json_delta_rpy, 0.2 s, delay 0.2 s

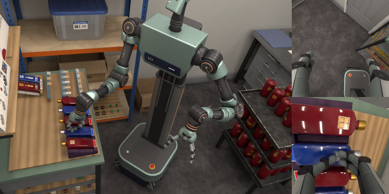R 567 -276 97, 25 -22 -94, 77 -55 33, 3, tips 0 -18 140, 12 2 143, -12 2 143. L 420 312 212, 43 0 -90, 0 -100 0, 126, tips 0 75 145, 12 -74 147, -12 -74 147. Base. Camera 1209 422 1331, -65 -29 -71, -52 85 13

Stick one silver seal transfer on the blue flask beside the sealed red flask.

{"right": {"position": {"x": 0.0, "y": 0.2, "z": -0.9}, "rotation": {"roll": -0.1, "pitch": 0.5, "yaw": 0.0}, "grip": 0.30, "thumb": {"thumb_x": 0.0, "thumb_y": -6.0, "thumb_z": 2.2}, "index": {"index_x": 0.0, "index_y": 7.5, "index_z": 0.1}, "middle": {"middle_x": 0.0, "middle_y": 6.4, "middle_z": 0.0}}, "left": {"position": {"x": -0.3, "y": 0.4, "z": 0.0}}}
